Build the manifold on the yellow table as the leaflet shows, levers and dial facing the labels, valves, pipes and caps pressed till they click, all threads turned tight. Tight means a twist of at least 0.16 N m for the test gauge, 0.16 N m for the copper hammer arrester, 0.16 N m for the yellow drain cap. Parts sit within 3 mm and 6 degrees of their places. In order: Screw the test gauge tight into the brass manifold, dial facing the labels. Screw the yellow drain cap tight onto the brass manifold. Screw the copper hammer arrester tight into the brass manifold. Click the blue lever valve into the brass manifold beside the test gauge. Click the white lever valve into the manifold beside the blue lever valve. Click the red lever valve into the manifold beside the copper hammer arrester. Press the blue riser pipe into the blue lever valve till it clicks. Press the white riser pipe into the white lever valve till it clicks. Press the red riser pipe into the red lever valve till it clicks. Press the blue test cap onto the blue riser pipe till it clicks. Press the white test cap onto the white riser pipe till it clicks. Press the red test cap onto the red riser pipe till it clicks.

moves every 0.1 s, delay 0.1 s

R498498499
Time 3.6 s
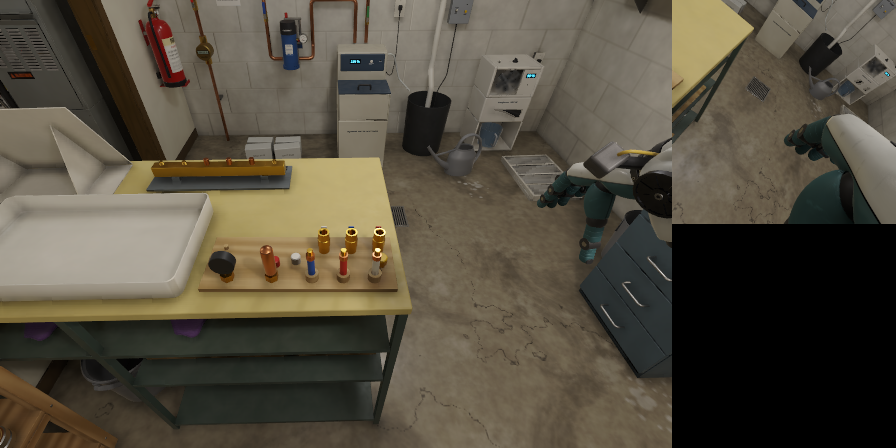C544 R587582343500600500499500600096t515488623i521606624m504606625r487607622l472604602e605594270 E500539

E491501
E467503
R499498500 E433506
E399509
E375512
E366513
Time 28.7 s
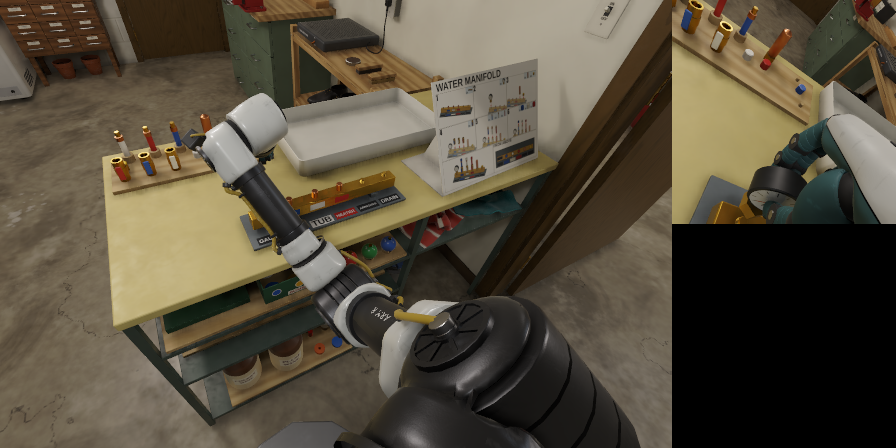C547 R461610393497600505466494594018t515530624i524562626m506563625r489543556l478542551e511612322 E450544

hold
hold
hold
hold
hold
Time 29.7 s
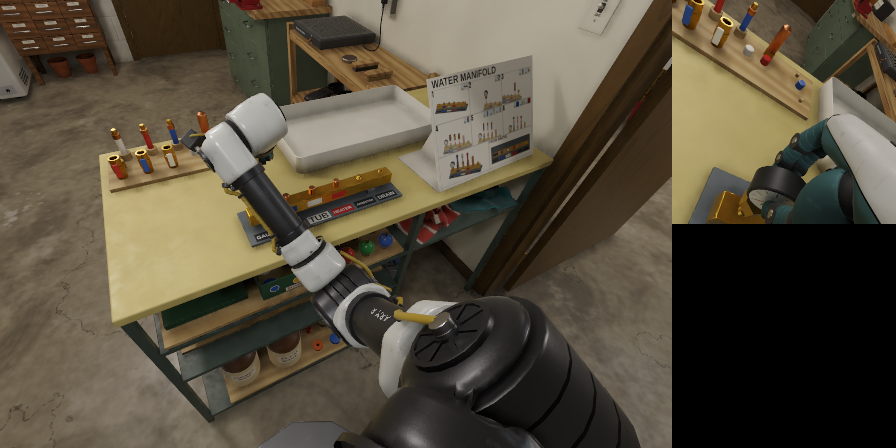C547 R461610392498600505466495594018t516530625i523562625m506562625r489543556l478542551e511612319 E450544

R502503498500499500500
R504509498
R504512499t500514496
R502510499
R501509499
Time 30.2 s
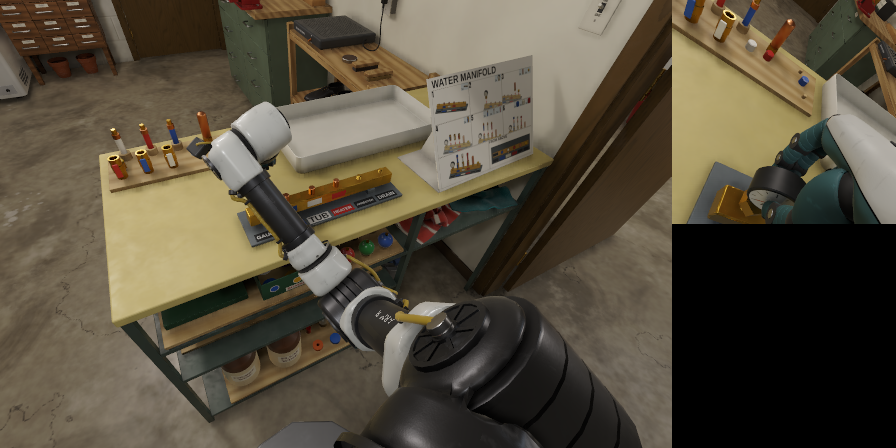C547 R462614392498600505465495594017t516530625i523562625m506563625r489543556l478542551e514613318 E450544

R500508498
R500504498
R500501498500501499500
R501500498500508499500
R501500498500516500500
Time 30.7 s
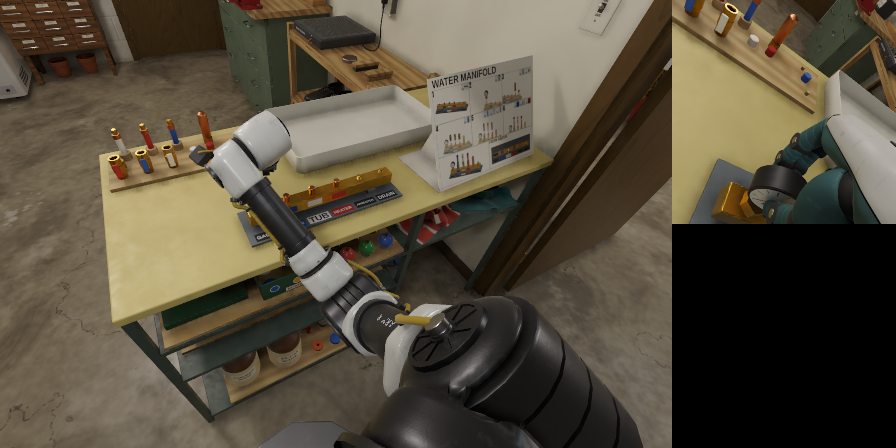C547 R462617392498600505467495594017t515531624i524563626m506564626r489543556l478542551e515614317 E450544

R501500498500520500500
R501499498500521500500
R501500498499521499500
R501500498499521499500t501512496m500493497
R501499498500521499500
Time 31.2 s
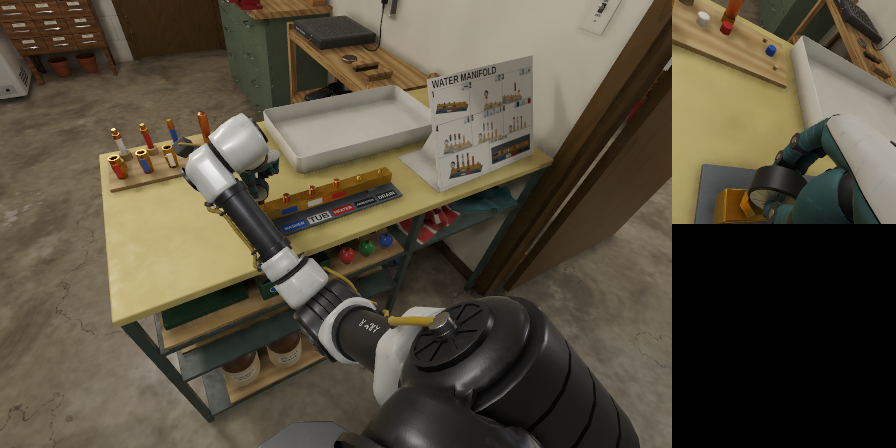C547 R462617392499600505500495600017t515531624i524563625m506564626r489543556l478542551e505614313 E450544

R501499498500522500500
R501499498500522500500
R501498498500520500500
R501495497500513499500
R501492497
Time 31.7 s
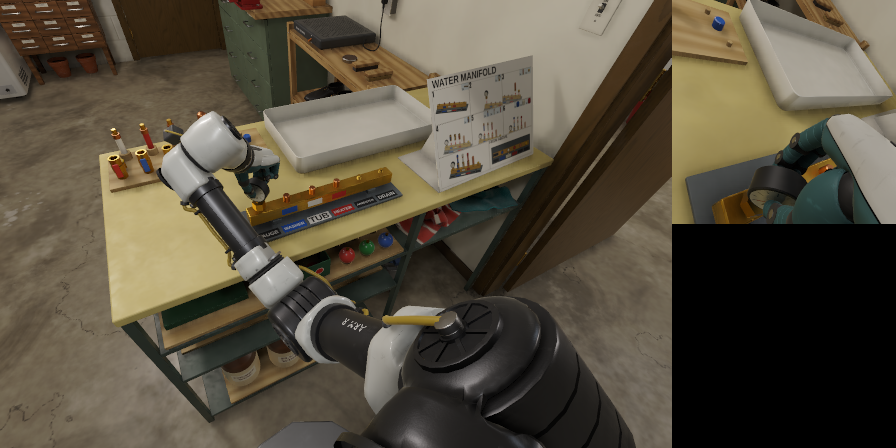C547 R462617392501600505534495594017t515531624i524562625m506564625r489543556l478542551e496611312 E450544

R501491497
hold
hold
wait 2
Rt501506498i499496499m500496498
R500494497t500499500i500499500m500499500
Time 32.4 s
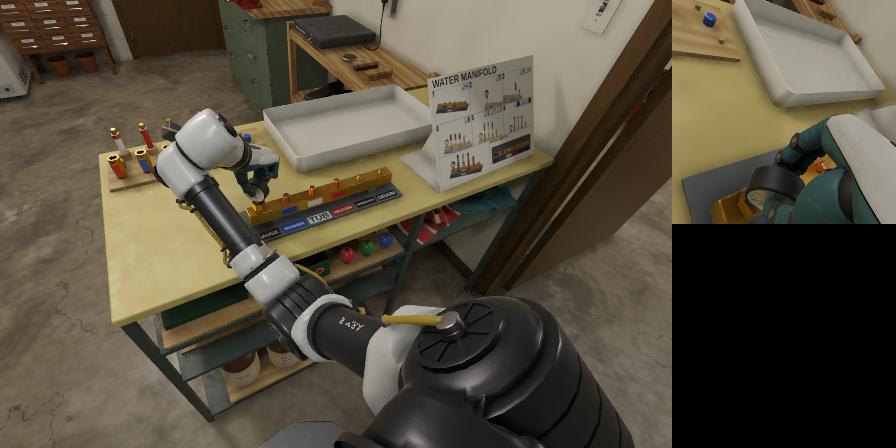C547 R462616392502600504536495593018t515531624i524563626m506564626r489543556l478542551e495610311 E450544

R499494495t500498500i500502500m500502500
R497495493t500496500i500504500m500504500
R496496491t500490500i500510499m500509499r500499502l500499501
R497497489t500482500i499519498m499518498r500499504l501498505
R507497485500495500500i499518498m499517498l500499504
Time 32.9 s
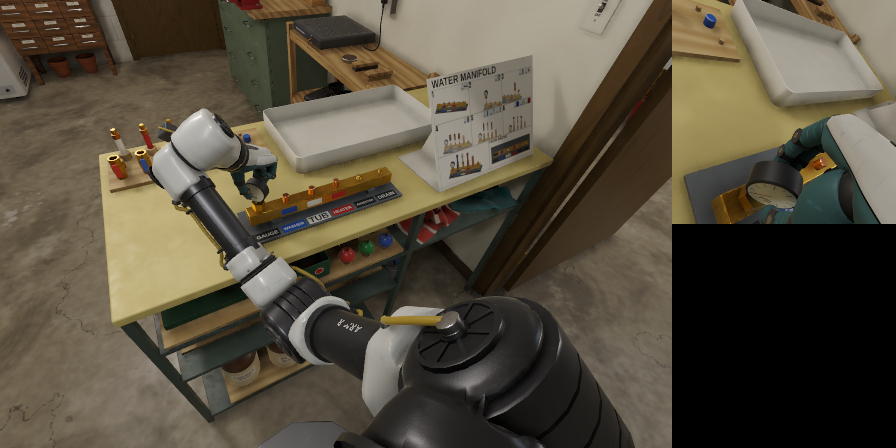C547 R461615390502600505536495593036t515523624i524574626m507575626r490542557l478541551e493610311 E450544

R517498481500489500500i499512499r500499506l501498504
R519499478500486500500i500501500m500501500l501499504
R512499476500486500500i501496501m500496501r500499505l501499504
R500500476500486500500i500492501r500500502
R490500479500485500500i500491501r500500502
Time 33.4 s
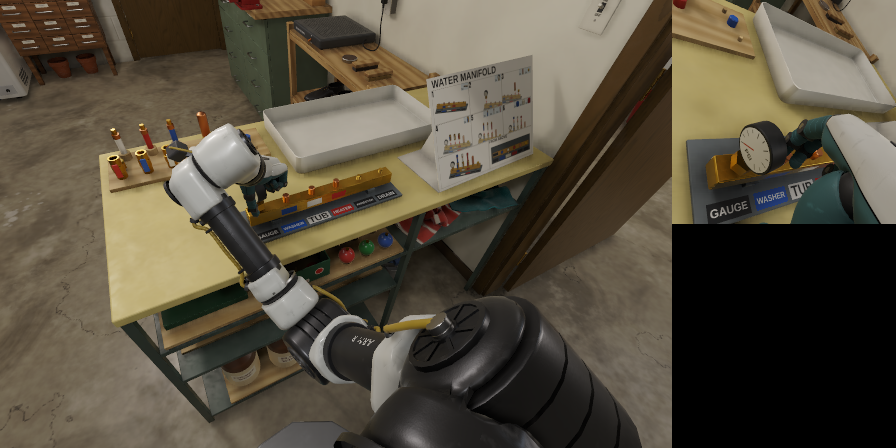C547 R467615380501600505518494598062t515511624i524589625m506585625r490540565l479539559e501617306 E450544

R482500486500485500500
R478499494500485500500i501495500
R478499503499485500500
R483498512500486500500i501501500m501500500
R489498519500485500500i500503500m502505500
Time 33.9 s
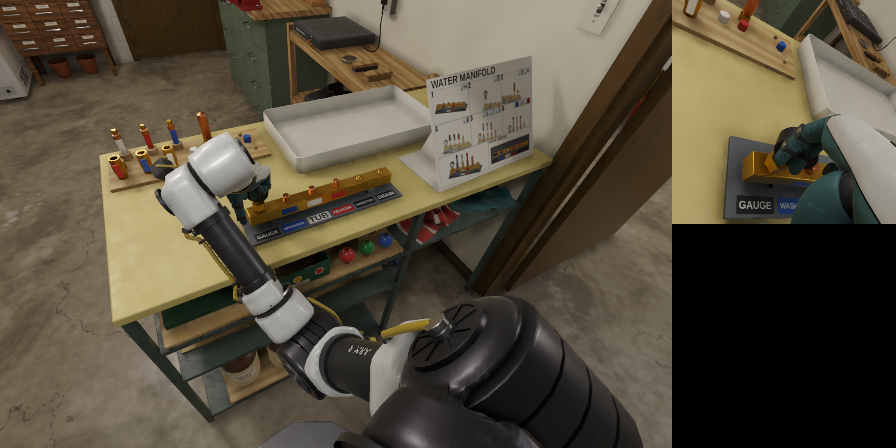C547 R458616377500600505493495600053t515511624i524580625m505578625r490540566l479539559e500619302 E450544

R498498524500486500500i500503500m502507500
R510498525500486500500i500502500m501507500
R520497521500486500500m500505500
R528497515500486501500
R532497509500486501500
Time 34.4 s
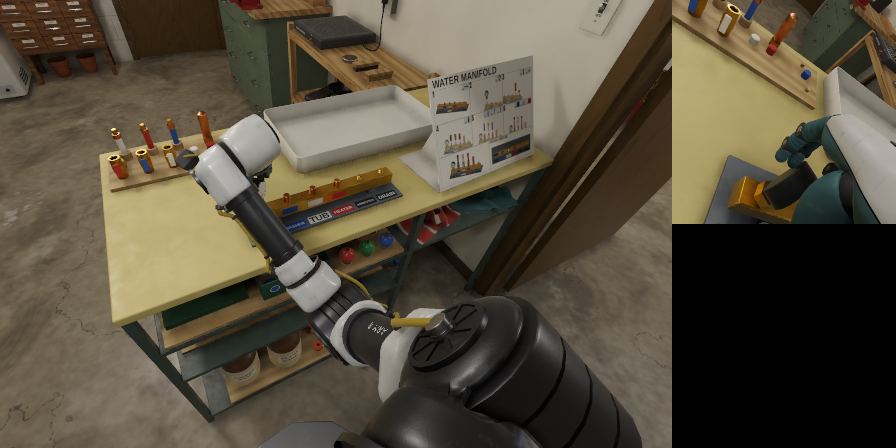C547 R461616388499600505467495594059t515511624i524583625m508586625r490540566l479539559e511616313 E450544

R532498501500486500500m498499500
R528499493500486500500m498498500
R520499485500486500500m499497500
R512499479500486500500i499495500
R501499477500486500500i500494500
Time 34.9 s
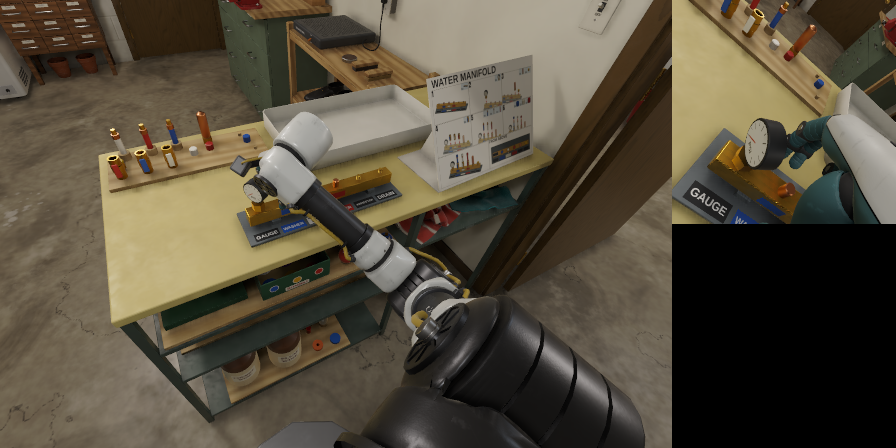C547 R474616386497600505445495583060t515511624i523587625m506585625r490540566l479539559e541610321 E450544

R491499478500486500500i501495500
R483498484500485500500
R479498491500486500500
R477499500499491501500i500502500
R477499508499496500500m502506501
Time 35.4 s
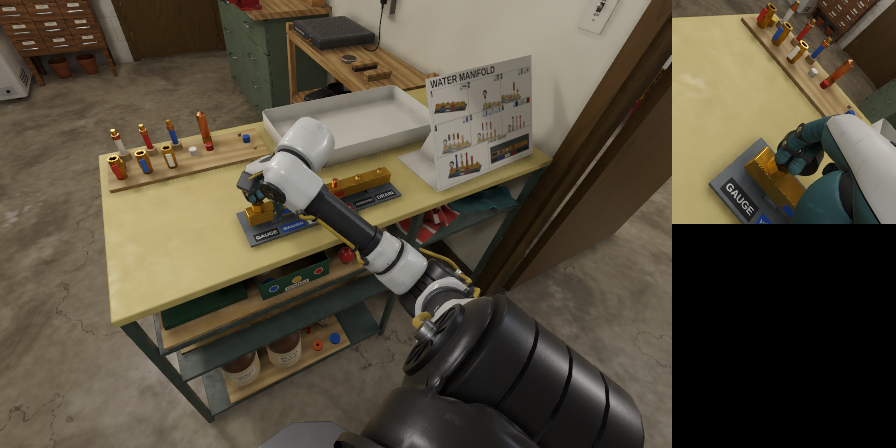C547 R468616378496600504427494568054t515511624i524581625m505579625r490540566l479539559e546609321 E450544

R482499517i500502500m502507501
R490498522
R501498524m500504500
R511497523
R519498518m498501500
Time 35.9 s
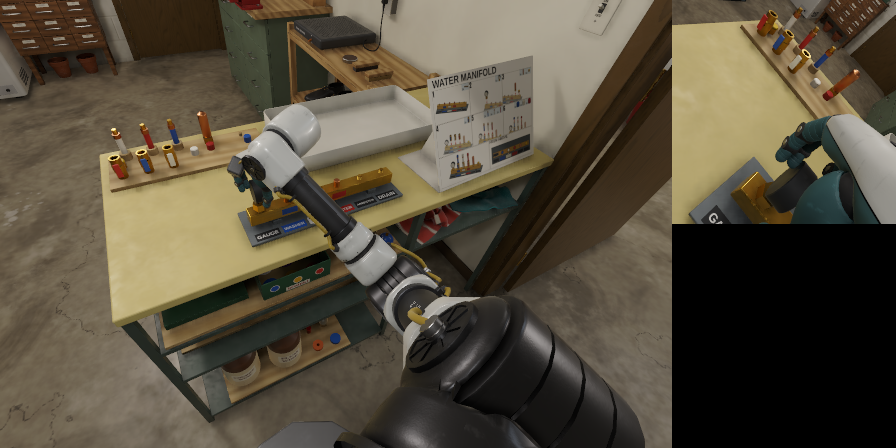C547 R463616387496600503426495567059t515511624i524583625m508586626r490540566l479539559e534610323 E450544

R523499512
R524499503m498497500
R523499494m499497500
R519499485m500498500
R512500477i500494500
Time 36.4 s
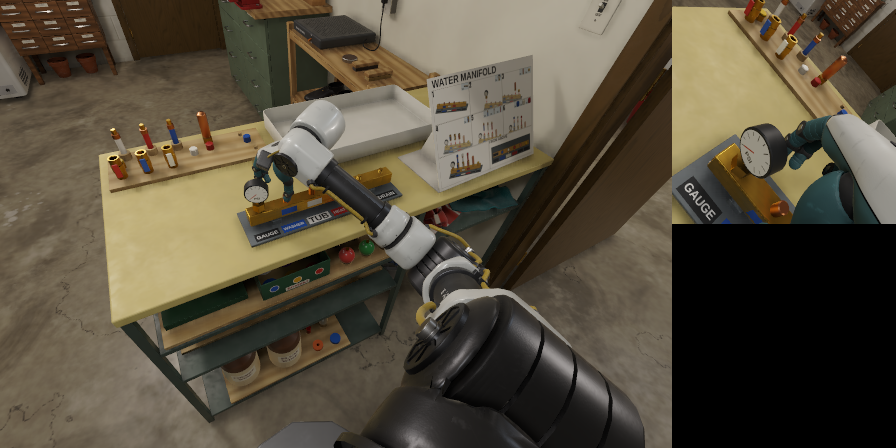C547 R474616391496600503426495567061t515511624i524587625m506585626r490540566l479539559e549602327 E450544

R501499473i500494500
R492499473i501495500
R483499477
R477499483
R474499492i500502500
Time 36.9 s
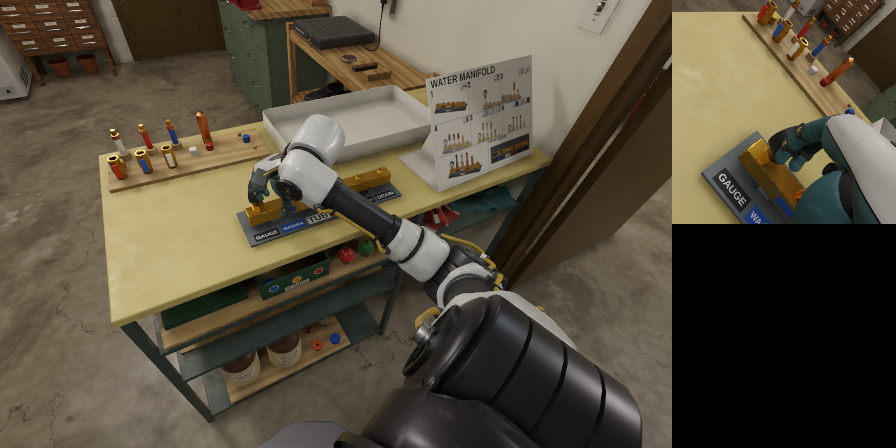C547 R472616380496600504426495567055t515511624i524580625m505581625r490540566l479539559e555603324 E450544

R473499501i500503500m502505500
R478499512m502507500
R485499519m501507500
R496498523m500506500
R505498524
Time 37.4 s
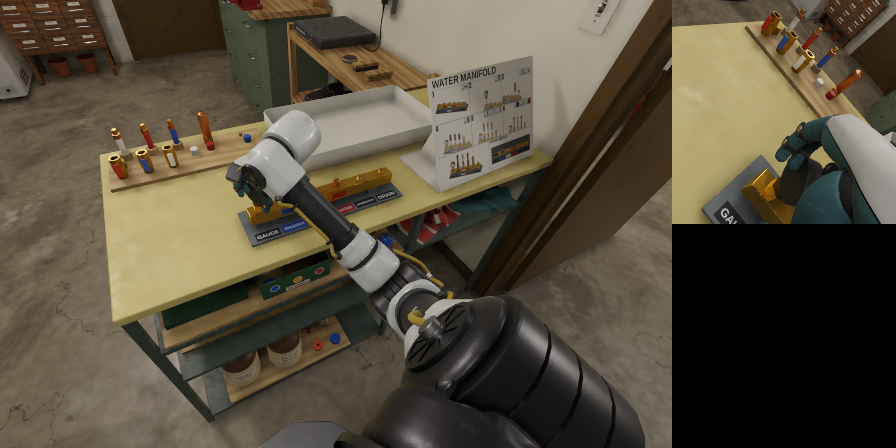C547 R463616384496600503426495567058t515511624i524583625m508583625r490540566l479539559e535612321 E450544

R515497521
R519498516m498500500
R514498507m498498500
R506498501m498497500
Rm500496500
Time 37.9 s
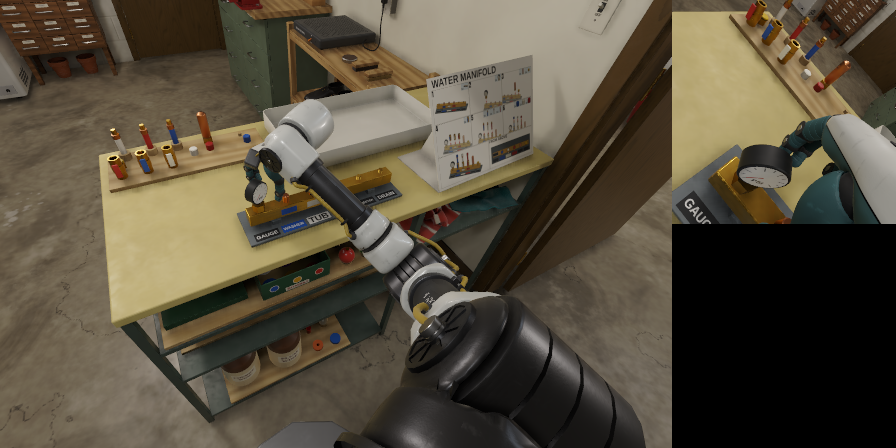C547 R468616392496600503426495567061t515511624i524585625m506587625r490540566l479539559e540606326 E450544

Ri499497500
Rm501496500
R497499498500498500500i499497500
R491500498500494500500i499496500m500496500
R485502498500491500500
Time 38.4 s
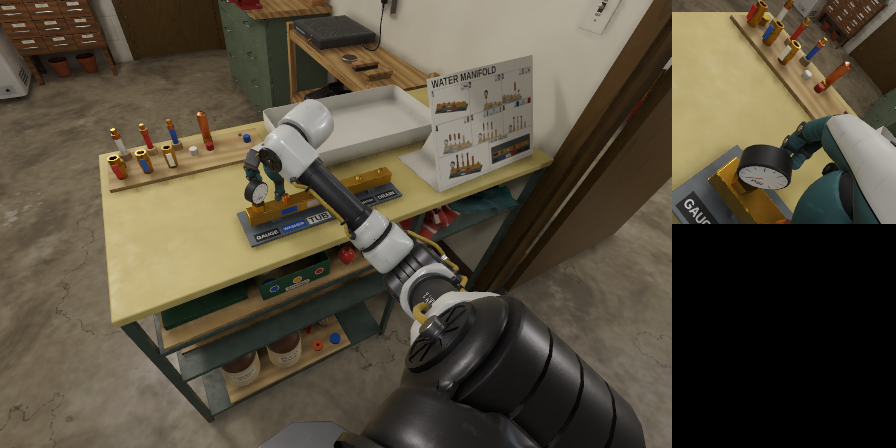C547 R467616392496600503425495566059t515511624i523584625m506585625r490540566l479539559e540606326 E450544

R483502498501490500500i500499500
R487501498501492500500i501501500m500501500
R493499498i501502500
hold
hold
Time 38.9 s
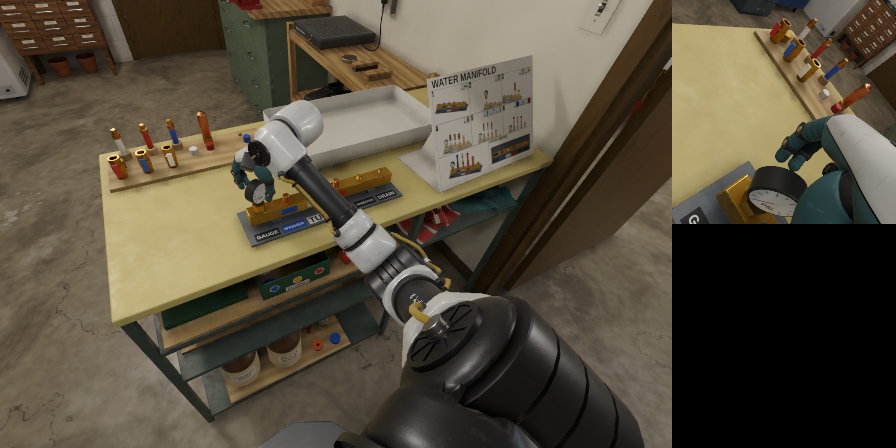C547 R462618392496600503417495556057t515511624i524583625m506583625r490540566l479539559e533607326 E450544

Rt500506500i500495500m500495500
hold
Ri500495500m500495500
Rt500504500i500495500m500495500
Rt500504500i500495500m500495500
Ri500495500m500495500
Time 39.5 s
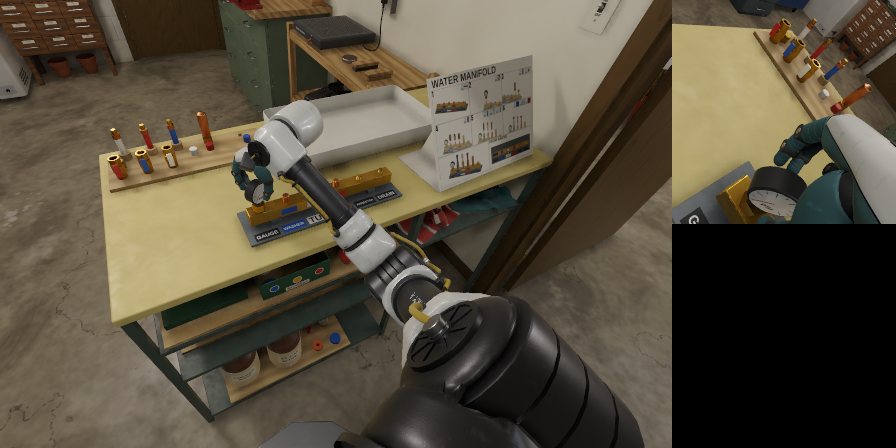C547 R462618392496600503417495556045t515517624i524577625m506577625r490540566l479539559e532607326 E450544

Rt500503500i500495500m500495500
Rt499503500i500495500m500495500
Rt499503500i500495500m500495500
Rt500504500i500495500m500495500
Rt500504500i500495500m500495500
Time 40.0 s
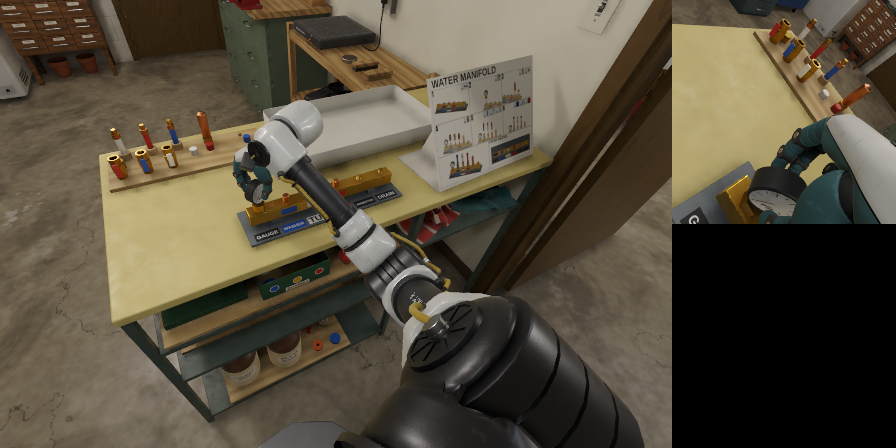C547 R462618392496600503417495556032t515522624i524569625m506569625r490540566l479539559e532607326 E450544

Rt500504500i500495500m500495500
Rt500504500i500495500m500495500
Rt500504500i499500500m500500499
Rt500504500i500501500m500501499
R501499498t500504500
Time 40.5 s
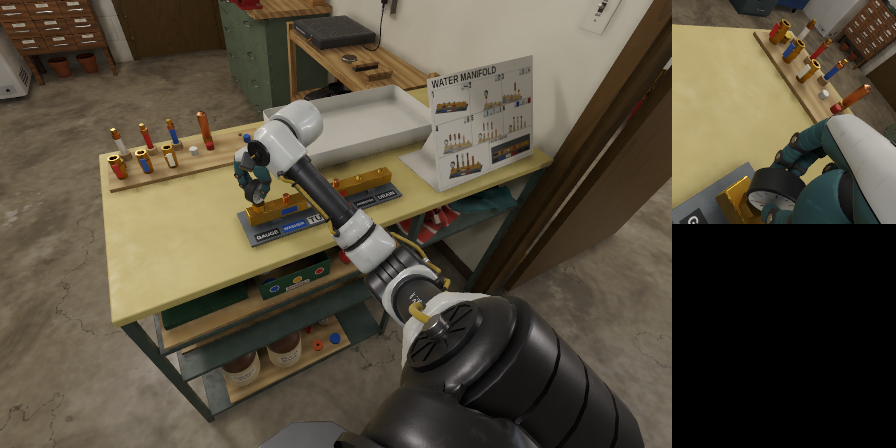C547 R462618392496600503417495556021t515527624i524563626m506564626r490540566l479539559e533607326 E450544

Rt500504500
Rt500504499i499496499m500497499
Rt501515495i498490497m500491497r500500498l500501498
Rt503525490i498485495m500486494r500500497l501500497
Rt503528488i498484494m499486493l501501497
Rt503528488m499486494r500500497l501501497
Rr500500497
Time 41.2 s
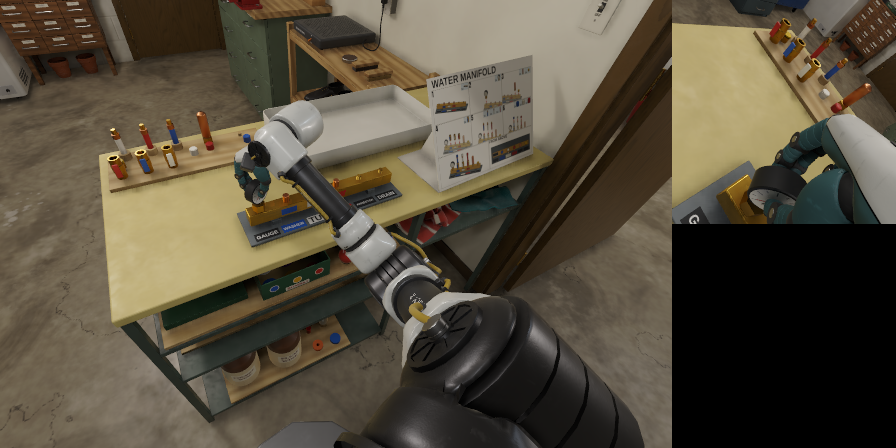C547 R462618392496600503417495556016t515532624i524563625m506564624r490540563l479539556e533607326 E450544

Rl500500498
Ri497484495r500500497l500500498
hold
R500498499500505500500r500501497l500501498
R500498499500510500500
R500498499500514500500
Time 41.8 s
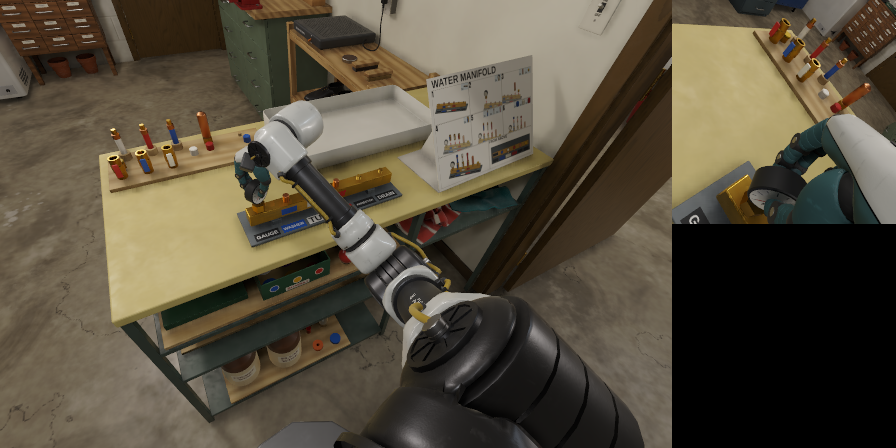C547 R462618392496600503419495558016t515532624i523563626m506564625r490541559l478540553e532608326 E450544

R500498499500514500500r500501498l500501499
R500498499500514500500
R500498499500514500500
R501498499500514500500
R501498499500514499500
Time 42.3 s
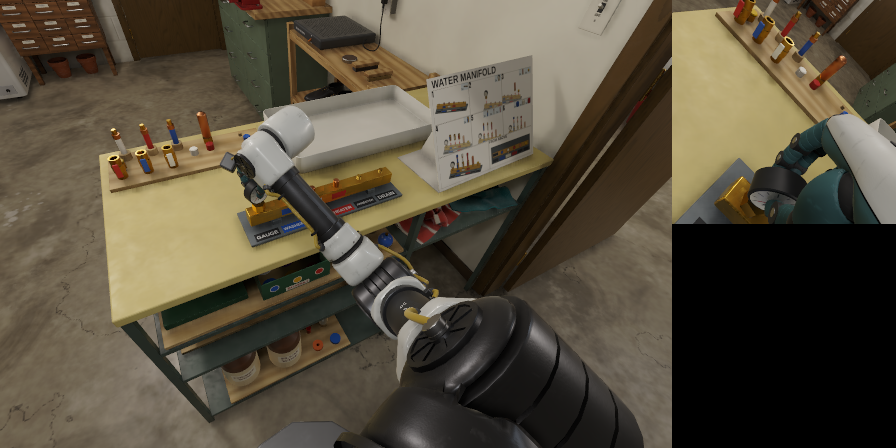C547 R462618392496600504435495576016t514532624i523562625m506564625r490542556l478542551e527611322 E450544

R501498499501514499500
R501498499501514499500
R501498499500514500500
R501498499500513500500t507528488m499484493r500501500
R502498499500510500500
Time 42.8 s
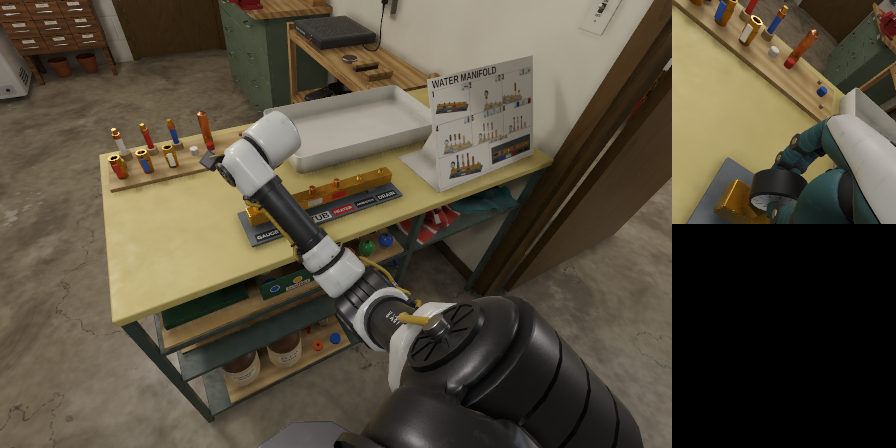C547 R462618392497600505454495589016t512532623i523561625m507565625r490542556l478542551e520614318 E450544

R502498499500507499500
R502498499500506499500t509528489i498487495
R502498499500505499500
R502498499500505500500
R502498499500505500500t510529488
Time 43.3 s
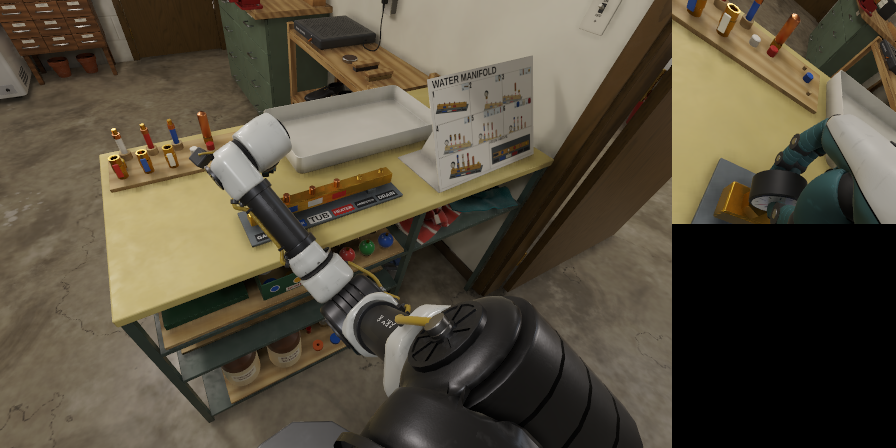C547 R462618392498600505466495594016t512532624i523561625m507565625r490543556l478542551e515615316 E450544

hold
hold
R502498499500502499500
R502498499500504499500
R502498499500505499500t511529488
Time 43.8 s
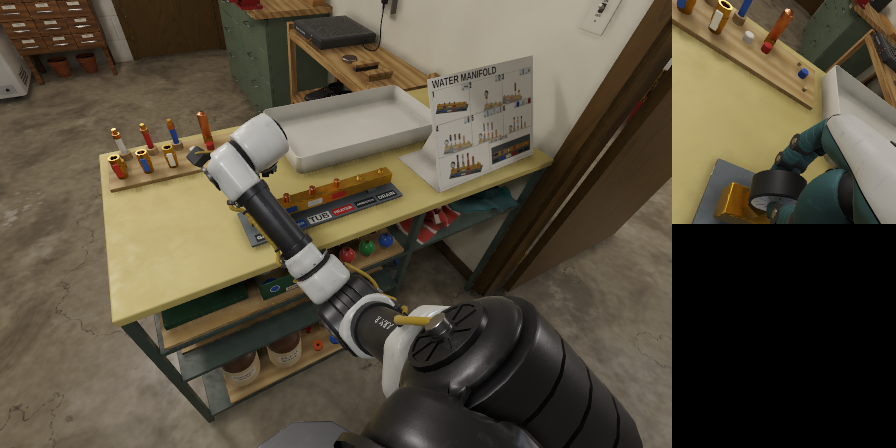C547 R462618392498600505470495595016t512532624i523561625m507565625r490543556l478542551e514615315 E450544

R502498499500505500500
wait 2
R502497499t509522492i499490497m498487495
Rt503508498i500497499m499495498
Rt500499500i500501500m500501500
R502495498t500497500i499503500m501503500
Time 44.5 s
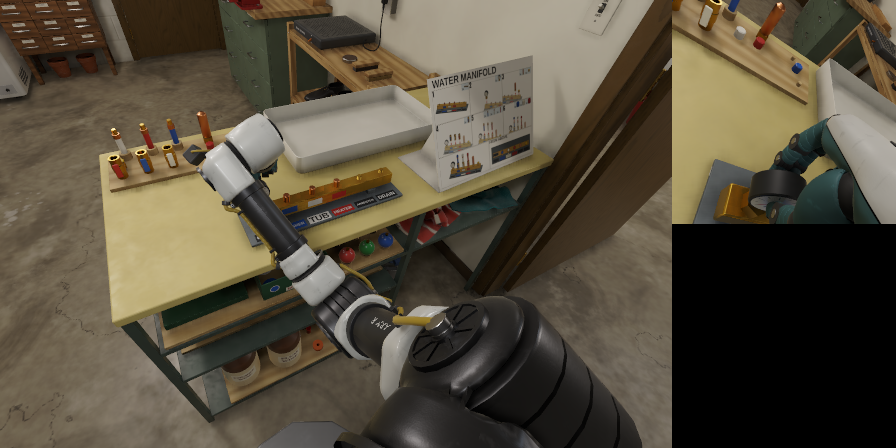C547 R462618392498600505475495597017t513531624i524561625m507565625r490543556l478542551e512615315 E450544

R501486498t500495500i499505500m500504500
R500476498t500497500i500502500m500501500r500499502l500499501
R499471499501497499500t501492500i500508500m500507499l501498502
R499473500502494498500m500504500r500498506l501498505
R500476503503488498500t502495501m499503500l500500504
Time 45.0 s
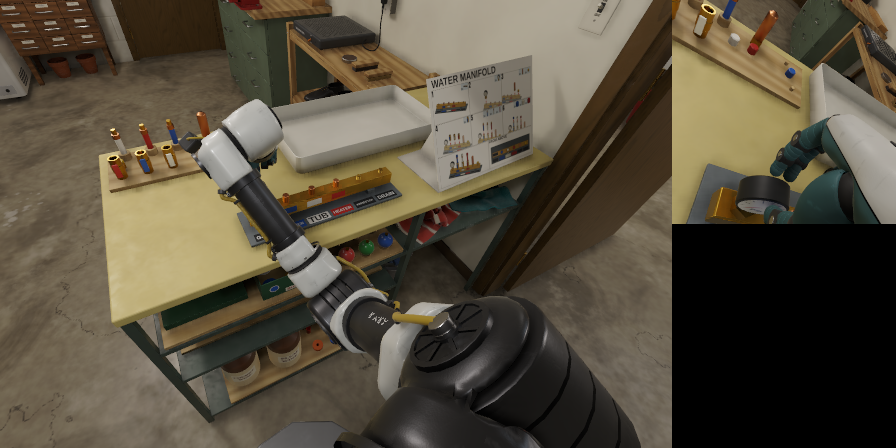C547 R462610392499600505475494597029t513525624i524567626m507571626r490542558l478541552e510612317 E450544

R501480507503484497500l500500503
R502486512504481496500t501499500r500500502l500500502
R502491516505480497500r500500502
R502496519505480497500r500500502l500500502
R502500519504481497500r500500502
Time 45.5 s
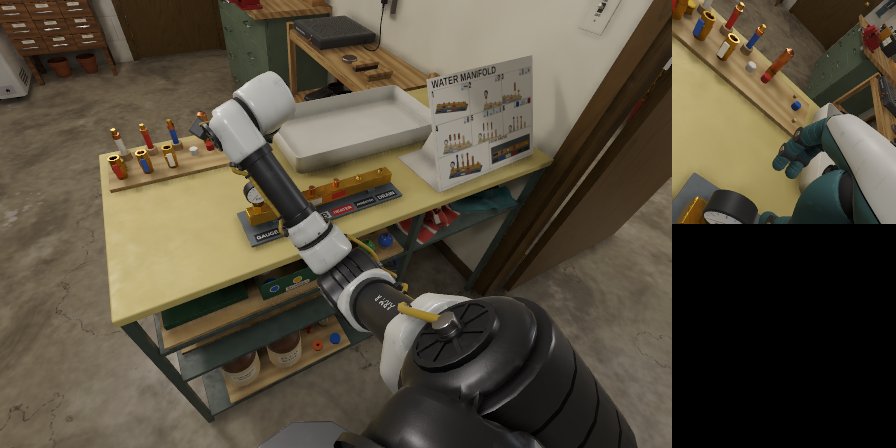C547 R462602397502599512449491585038t515520624i523573626m506574626r490540564l478540557e514607325 E450544

R502503519504481497500r500500502
R502504518505481497500l501500501
R502505518505481497500
R502505518505480497500
R502506518505480497500
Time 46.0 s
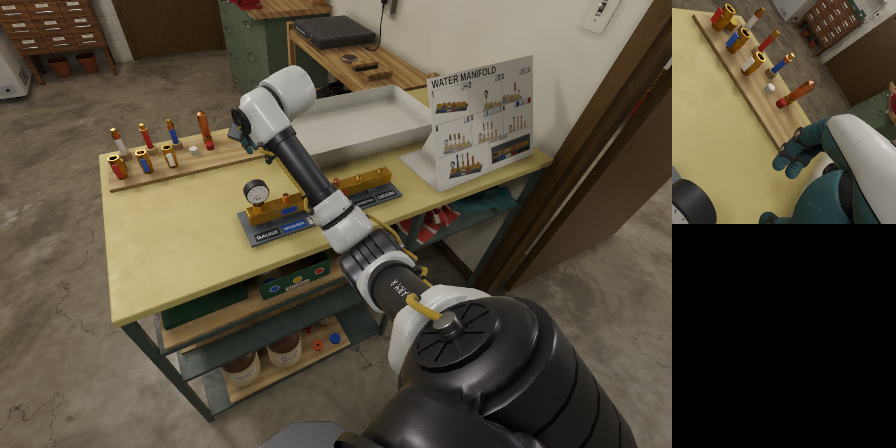C547 R463605408503598520423489562039t515520624i523573626m506574626r490540566l479540559e522602330 E450544

R503507518505481497500
R503508517505481496500
R502507517505481496500
R502507517505480497500
R502507516505481497500
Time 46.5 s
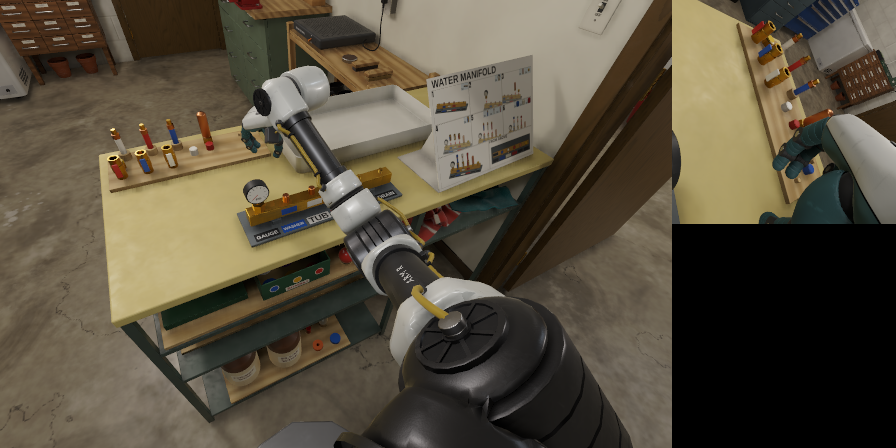C547 R464609418501596528405492531039t515520624i523573626m506574626r490540566l479540559e523596335 E450544

R503507515505483497500
R502506512504486497500
R501502506502491498500
hold
hold
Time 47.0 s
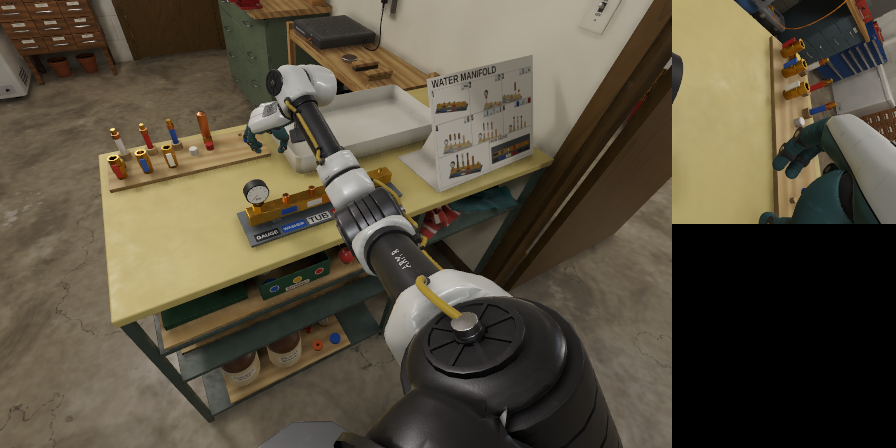C547 R465613426497594534400495505039t515520624i523573626m506574626r490540566l479540559e518588339 E450544

hold
hold
B502499502
B507497508
B516494517
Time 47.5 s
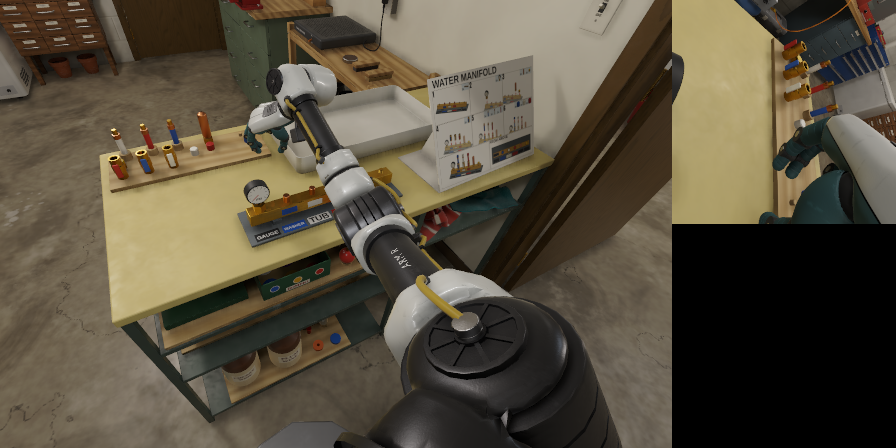C547 R465613426497594534400495504039t515520624i523573626m506574626r490540566l479540559e518588339 E450544

B524491526
R498501501500500500500 B532488534
B538486541
B543485546
B547484550
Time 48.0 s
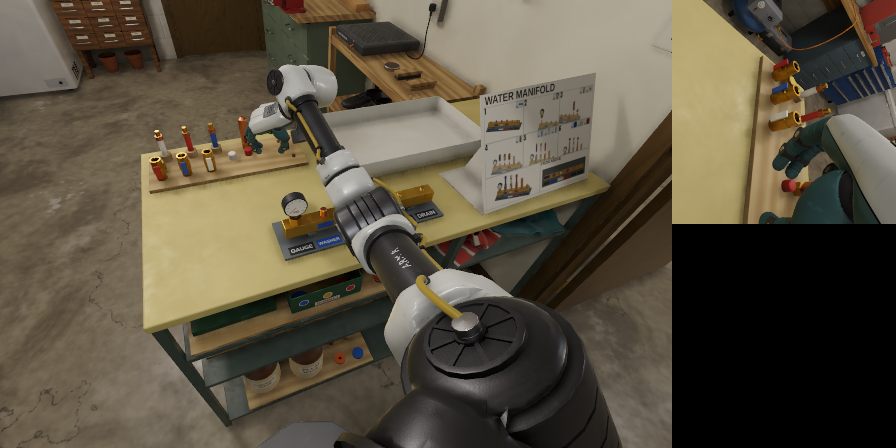C547 R465613426496594534400495504039t515520624i523573626m506574626r490540566l479540559e521588337 E450544

B548484552
R499497498 B548484552
B545484549
R501496497 B543485546
B537487540
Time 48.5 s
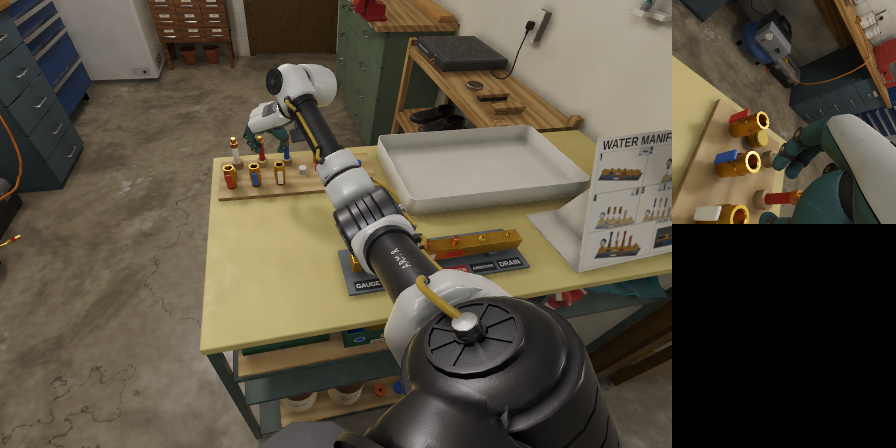C547 R465613425497594534400495504039t515520624i523573626m506574626r490540566l479540559e522588336 E450544

B531489533
B523492525
B515494517
hold
hold
